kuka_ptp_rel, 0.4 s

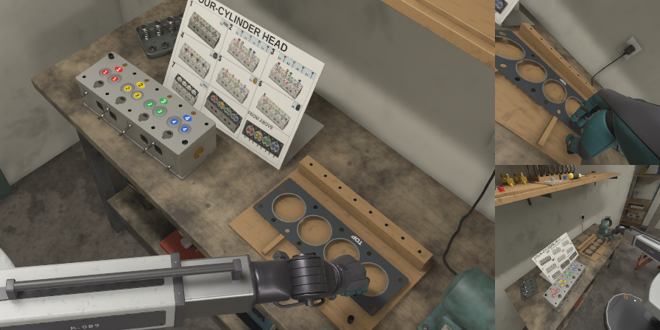R joints 21 83 98 19 -49 -41, 697 -186 86, 3 -10 -99, 98 18 1, 23, tips 15 28 122, 24 66 123, 7 67 123, -9 31 78, -18 32 70. Torso joints 708. Base. Camera 266 -555 1274, 29 51 -81, 87 -50 0

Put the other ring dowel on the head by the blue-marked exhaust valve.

PTP_REL {A1 4.02, A2 -2.24, A3 22.5, A4 3.42, A5 0.70, A6 -6.04}
